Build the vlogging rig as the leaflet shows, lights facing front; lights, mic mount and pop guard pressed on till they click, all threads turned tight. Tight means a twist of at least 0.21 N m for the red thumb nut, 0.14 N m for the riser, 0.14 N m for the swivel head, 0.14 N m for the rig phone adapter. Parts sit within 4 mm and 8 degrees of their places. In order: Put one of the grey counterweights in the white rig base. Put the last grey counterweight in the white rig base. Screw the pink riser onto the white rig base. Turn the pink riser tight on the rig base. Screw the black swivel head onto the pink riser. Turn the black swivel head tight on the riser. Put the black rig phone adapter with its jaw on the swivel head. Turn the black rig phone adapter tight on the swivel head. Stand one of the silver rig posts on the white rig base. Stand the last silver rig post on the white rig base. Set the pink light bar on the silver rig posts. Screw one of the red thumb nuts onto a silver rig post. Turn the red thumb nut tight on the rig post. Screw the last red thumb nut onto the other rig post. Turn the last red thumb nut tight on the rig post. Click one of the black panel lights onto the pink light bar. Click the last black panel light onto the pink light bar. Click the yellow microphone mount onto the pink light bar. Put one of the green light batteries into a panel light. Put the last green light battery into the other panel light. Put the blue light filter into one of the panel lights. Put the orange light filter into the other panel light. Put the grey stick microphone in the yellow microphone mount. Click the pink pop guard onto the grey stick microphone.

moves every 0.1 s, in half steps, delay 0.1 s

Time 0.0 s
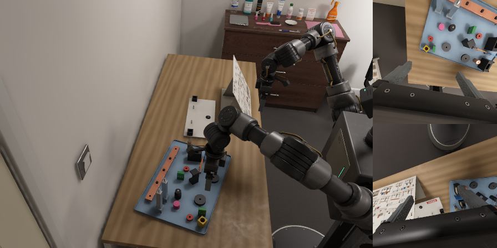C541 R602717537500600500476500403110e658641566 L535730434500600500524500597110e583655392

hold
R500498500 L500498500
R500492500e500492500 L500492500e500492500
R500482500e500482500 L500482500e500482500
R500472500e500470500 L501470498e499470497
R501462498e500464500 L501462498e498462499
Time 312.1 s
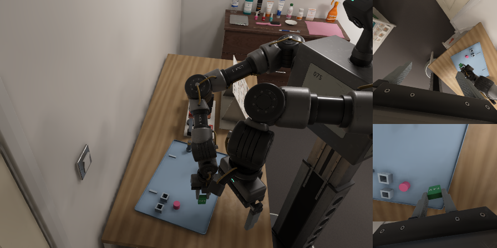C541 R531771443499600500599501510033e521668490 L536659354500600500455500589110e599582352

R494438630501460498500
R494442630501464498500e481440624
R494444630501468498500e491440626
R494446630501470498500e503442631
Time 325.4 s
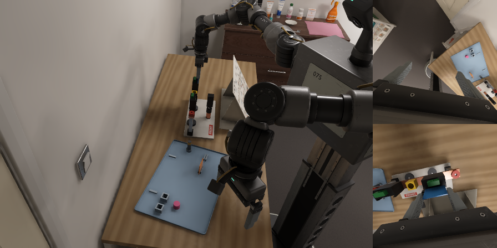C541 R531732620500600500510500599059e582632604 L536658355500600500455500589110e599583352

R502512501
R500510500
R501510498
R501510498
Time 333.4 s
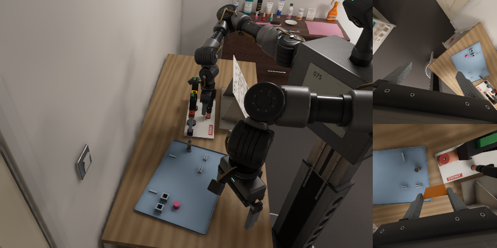C541 R536735549500600500521500598059e559638594 L536658355500600500455500589110e599582352

R470442619500492500500e587492538
R469450613500492500500e561482523 Le500500500
R471472596503490499500e529474510
R475494570503488499500
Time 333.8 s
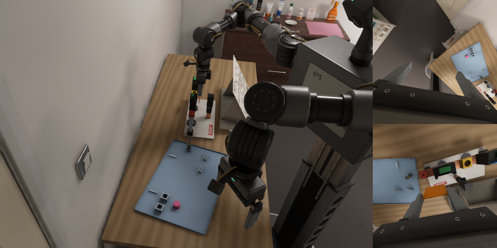C541 R530724571500600499515501599059e577635602 L536658355500600500455500589110e599582352

R483510541502492501500
R486512524
R495512511
R498508503
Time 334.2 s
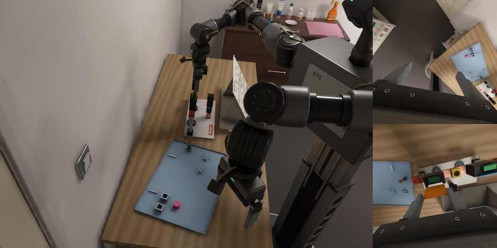C541 R527725579500600500511500599059e578632602 L536658355500600500455500589110e599583353

R500504500
hold
R501500498
hold
hold
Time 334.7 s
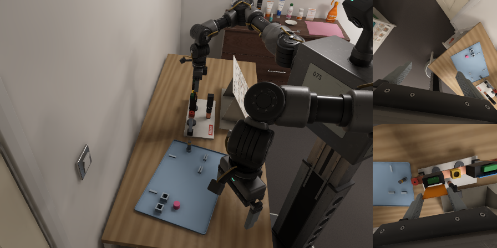C541 R527726580500600500511500599059e577633602 L536658355500600500455500589110e599583353

hold
R500502500
R500504500500498500500
R498506499500496500500
R499508497
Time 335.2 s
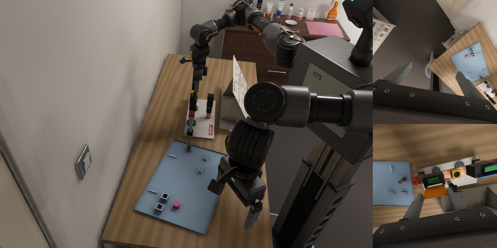C541 R527727580500600500510500600059e577633602 L536658355500600500455500589110e599583353

R499512497
R501512498
R502512501
R502516501
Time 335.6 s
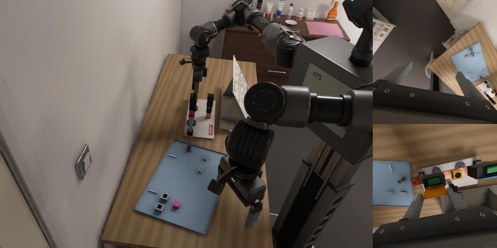C541 R527728579500600500509500600059e576633602 L536658354500600500455500589110e599582353

R500516500
R500512500
R500510500
R501510498
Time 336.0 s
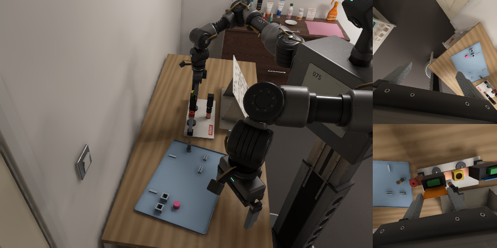C541 R527732579500600500509500600059e575633602 L536658355500600500455500589110e599583353

R501510498
R500512500
R500512500
R500512500
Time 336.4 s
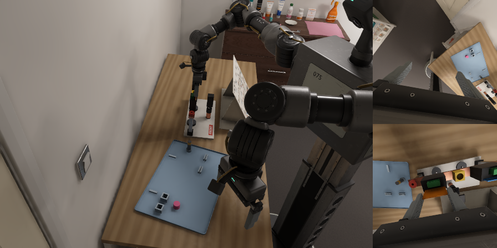C541 R527734579500600500509500600059e574633601 L536658355500600500455500589110e599583353

R501512498
R501512498
R500510500
R500510500
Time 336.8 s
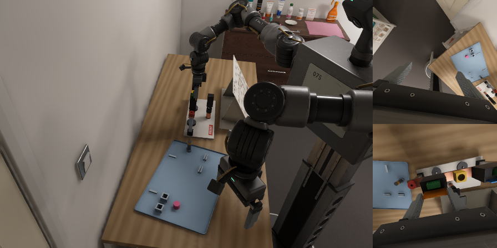C541 R527736579500600500509500600059e573634601 L536658355500600500455500589110e599583353

R500512500
R500512500
R500512500
R500510500
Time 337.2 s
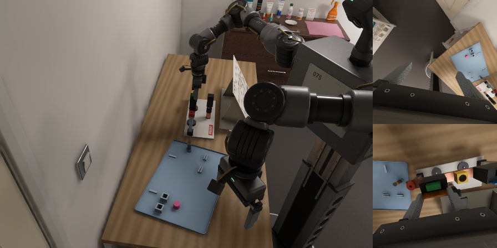C541 R527739579500600500509500600059e572634601 L536658355500600500455500589110e599583353

R501508498500500500513
hold
hold
R500500500
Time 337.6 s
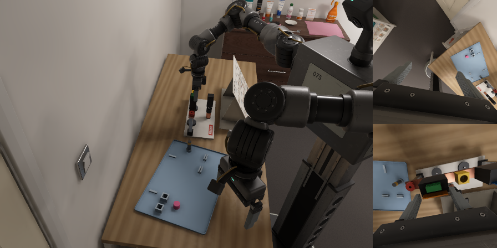C541 R527740579500600500509500600072e571634600 L536658355500600500455500589110e599583353

hold
hold
hold
R502474501
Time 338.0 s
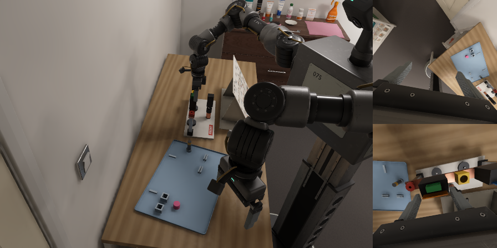C541 R527740579500600500509500600072e571634600 L536658355500600500455500589110e599583353

R501448496
R496436466
R490448431500500500477
R483484398
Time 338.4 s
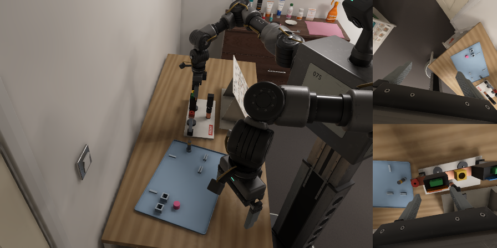C541 R526731576500600500509500600072e574633601 L536658355500600500455500589110e599583353

R479526383500500500470
R478558378
R479574383
R483584391e400544430
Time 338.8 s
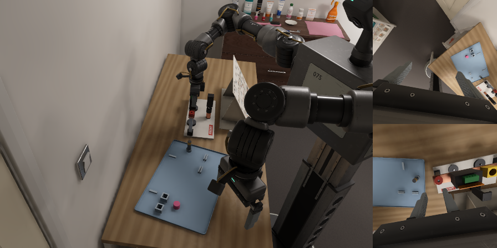C541 R522736553500600500509500600038e560637595 L536658354500600500455500589110e599583353

R487592400
R487602415
R492610432500500500500
R494600458
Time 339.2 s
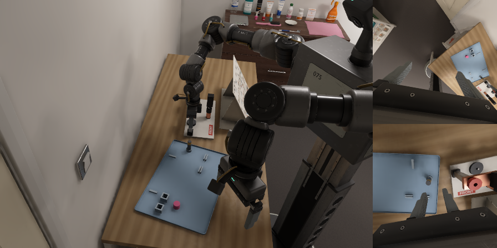C541 R520755535500600500509500600038e542647580 L536658354500600500455500589110e599582352

R497582479
R500560493
R501542498
R500524500
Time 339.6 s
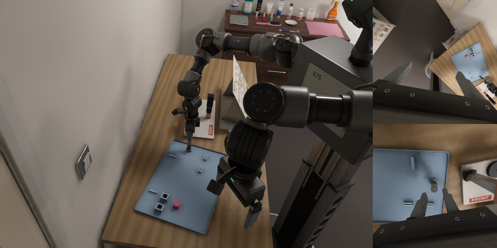C541 R519771530501600500509500600038e536657571 L536658355500600500455500589110e599582352

R500512500
hold
hold
R500500500
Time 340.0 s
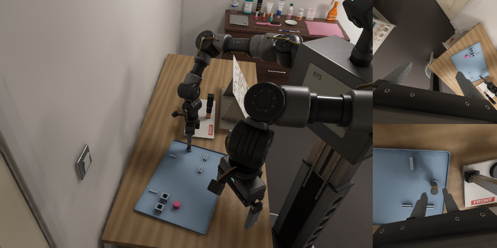C541 R519773530500600500509500600038e536659570 L536658354500600500455500589110e599582352

hold
hold
R501518498
R502538497
R501552498
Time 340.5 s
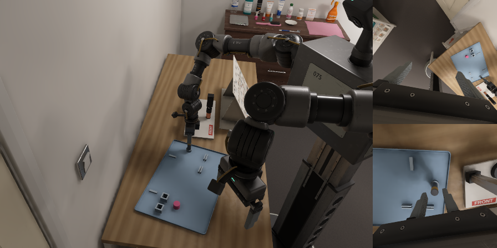C541 R519775530500600500509500600038e536660570 L536658355500600500455500589110e599582352

R498554499
R500544500e494522480
R503530499
R500512500
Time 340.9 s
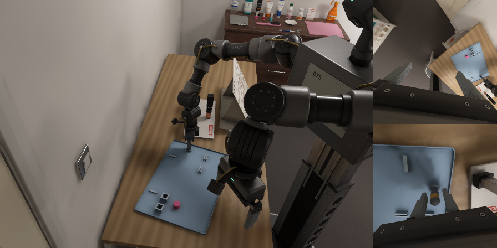C541 R519785530500600500509500600038e535666565 L536658355500600500455500589110e599582352

hold
hold
R500500500500500500471
hold
hold
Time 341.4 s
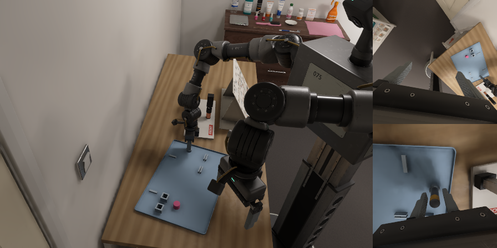C541 R519786530500600500509500600038e535667564 L536658354500600500455500589110e599582352

hold
hold
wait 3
R500472500
R498442503
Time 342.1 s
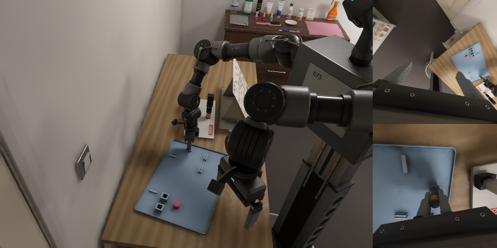C541 R519786530500600500509500600019e535667564 L536658355500600500455500589110e599582352

R486410517
R474394536
R460390560
R453398579
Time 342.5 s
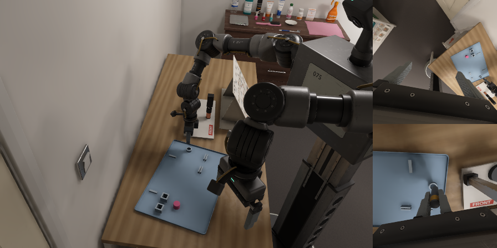C541 R516771533500600500509500600019e537657572 L536658354500600500455500589110e599582352

R453406593
R458412600
R469416606
R482418611
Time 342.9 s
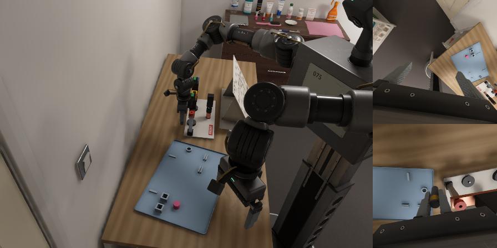C541 R507752550500600500509500600019e544646582 L536658355500600500455500589110e599582352

R502422614
R517428616
R537438618
R556450616
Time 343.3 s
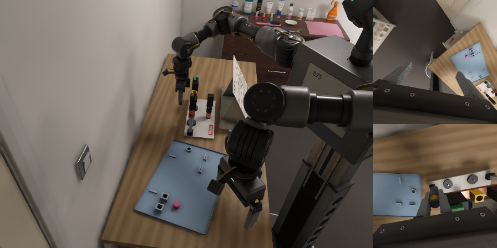C541 R506737572500600500509500600019e556638592 L536658354500600500455500589110e599582352

R574466609e592480546
R580484596e587486538
R568512571e565494526
R544534543
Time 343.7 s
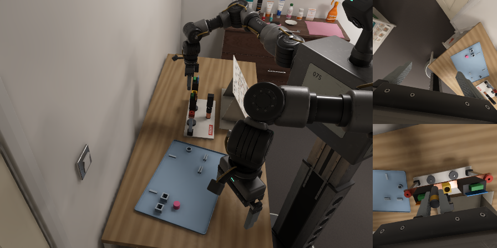C541 R519729594500600500509500600019e573634601 L536658355500600500455500589110e599583353

R525542521
R512534510
R504522505
R503512502
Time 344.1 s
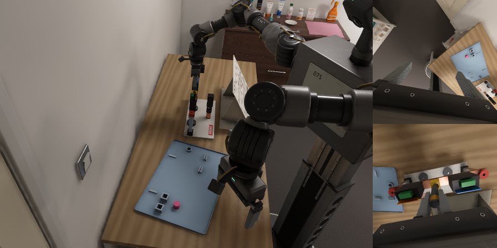C541 R526736600500600500509500600019e577634602 L536658355500600500455500589110e599582352

hold
hold
hold
hold
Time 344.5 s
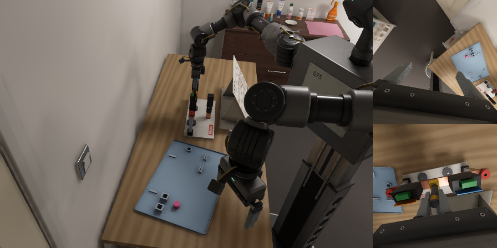C541 R526738600500600500509500600019e577634602 L536658355500600500455500589110e599582352

R498500499
R498502499
R497504501
R500508500
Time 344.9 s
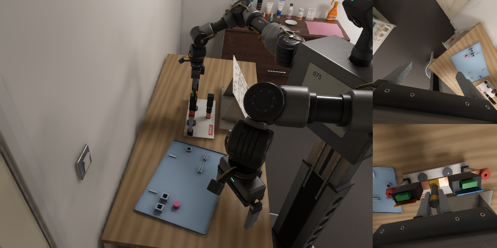C541 R526738600500600500509500600019e577634602 L536658355500600500455500589110e599582352

R500510500
R500512500
R500512500
R501512498
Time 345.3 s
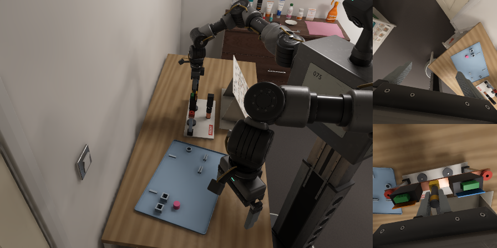C541 R526740600500600500509500600019e575634602 L536658355500600500455500589110e599582352

R501510498
R500510500
R500512500
R500512500
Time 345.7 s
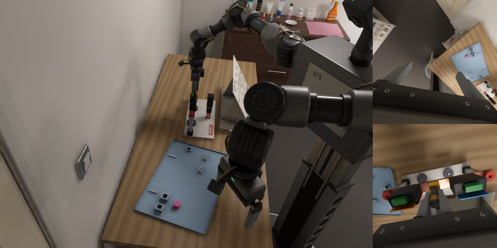C541 R526742600500600500509500600019e574635601 L536658355500600500455500589110e599582352

R500510500500500500513
R502506501
hold
hold
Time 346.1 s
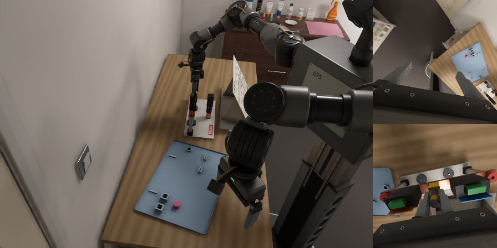C541 R526745600500600500509500600030e573635601 L536658355500600500455500589110e599582352

hold
hold
R498474499
R498444499
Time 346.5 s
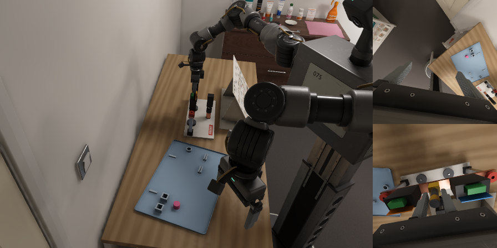C541 R526744600500600500509500600032e573635601 L536658355500600500455500589110e599582352

R500416500
R502410494e537492513
R499432466500500500500e522496507
R491466430e496504499
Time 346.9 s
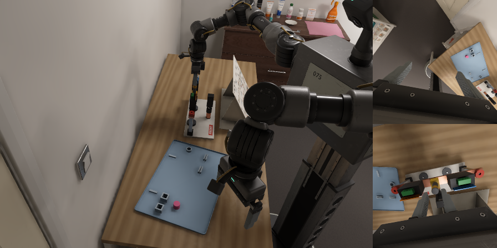C541 R526729599500600500509500600032e579633603 L536658355500600500455500589110e599582352

R485500395
R478518373500500500503
R477528363
R480530360498500499507
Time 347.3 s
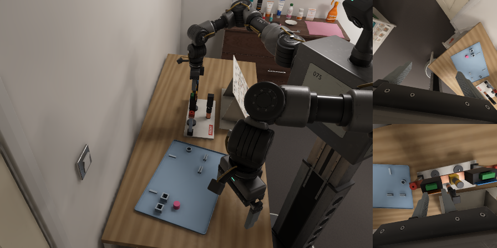C541 R522729579499600500509500600032e575634602 L536658355500600500455500589110e599582353

R483532362
R483534362500500500503
R482538364
R480540363500500500503
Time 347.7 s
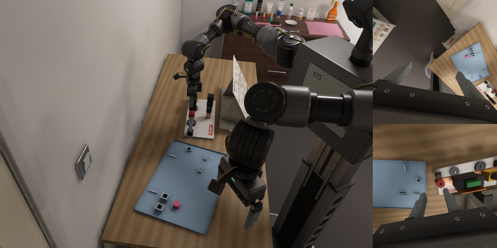C541 R519736552500600500509500600042e558638593 L536658355500600500455500589110e599582353

R481540365e402528416
R481540365498500499503
R480540367
R484542365
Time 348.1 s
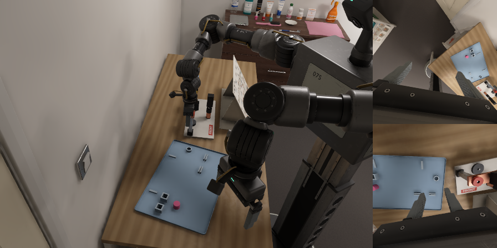C541 R515744526500600500509500600048e538644577 L536658355500600500455500589110e599582353

R483544366
R483546366
R481546365
R481546368
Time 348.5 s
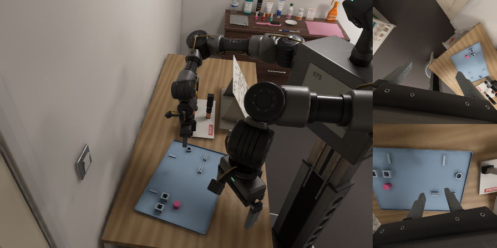C541 R512753499501600500509500600048e524653554 L536658355500600500455500589110e599582353

R481548368
R483552369e479540364
R482552371
R482554371
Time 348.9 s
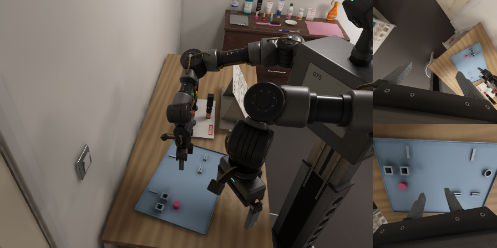C541 R508763474501600500509500600048e518662528 L536658355500600500455500589110e599582352

R484560375
R483562381
R487562407
R490556438
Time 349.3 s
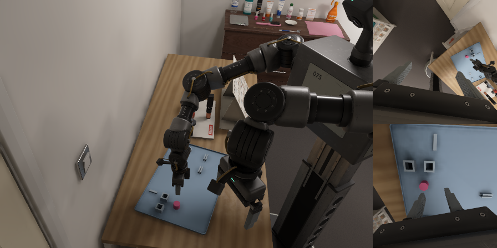C541 R505775450501600500509500600048e520670501 L536658354500600500455500589110e599582352

R495546468
R497536483
R497522493
R499514497
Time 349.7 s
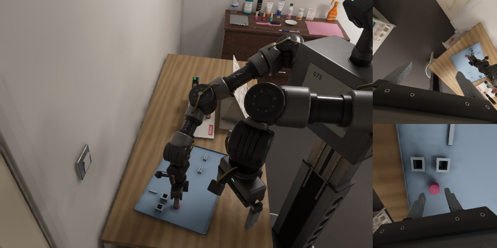C541 R504783443501600500509500600048e526677487 L536658354500600500455500589110e599582352

hold
hold
hold
hold
R498520503
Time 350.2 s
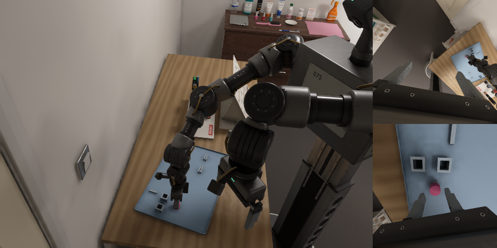C541 R504784442500600500509500600048e527678485 L536658354500600500455500589110e599582352

R496540502
R499548502
R499536497
R501520498
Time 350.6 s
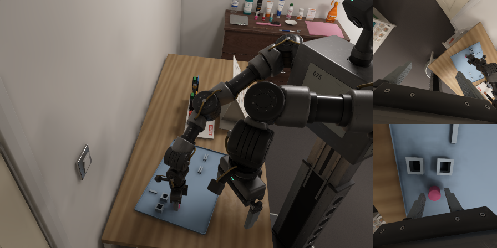C541 R503790443501600500509500600048e531682481 L536658355500600500455500589110e599582352

hold
hold
R501498503500500500470
hold
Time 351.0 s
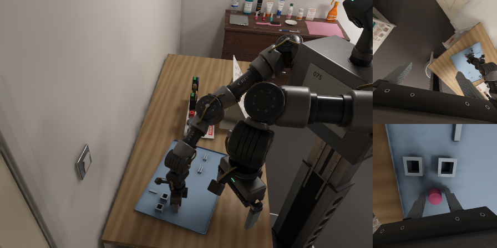C541 R503793443500600500509500600048e533684479 L536658354500600500455500589110e599582352

R500500500
hold
hold
hold
